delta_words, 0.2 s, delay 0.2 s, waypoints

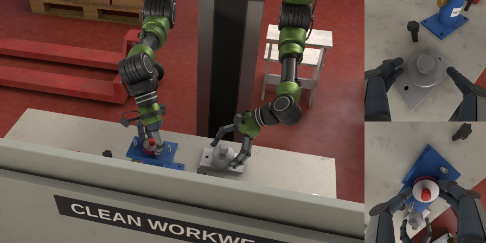R -93 856 868, 0 100 0, -49 0 87, 47, tips 0 -32 144, 12 31 146, -12 32 147. L 128 946 920, -63 67 -40, -51 2 86, 88, tips 0 53 145, 12 -52 147, -12 -52 147. Base. Camera 1835, 0 66 75, 100 1 0

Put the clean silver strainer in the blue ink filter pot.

R up 60 tipaway 0 close 15t500519495i500485497m500483497 L right 10 up 60 near 10 close 13t500494500i500505500m500504500 B500500500
